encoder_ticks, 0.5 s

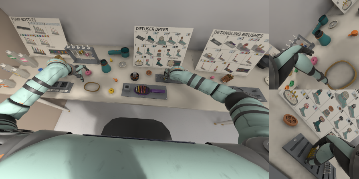R joints 44 45 -60 88 43 -65 82, 539 -211 24, 0 0 -100, 100 -2 0, 24, tips 13 13 105, 13 64 106, 5 36 61. L joints 10 61 -13 109 64 -72 49, 454 381 116, -1 0 -100, -100 2 1, 81, tips 13 10 103, 18 -89 104, 3 -89 105. Torso joints 300. Base. Camera 95 5 629, 46 3 -89, 7 -100 0
2552,2565,1361,3049,2535,1314,2978,24,13,13,105,13,64,106,5,36,61,2162,2746,1899,3294,2779,1232,2606,81,13,10,103,18,-89,104,3,-89,105,300,0,0,2048

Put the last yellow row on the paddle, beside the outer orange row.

2555,2571,1365,3061,2544,1301,2981,8,12,17,105,13,60,105,5,36,59,2162,2746,1899,3294,2778,1232,2606,81,13,10,103,18,-89,104,3,-89,105,300,0,0,2048
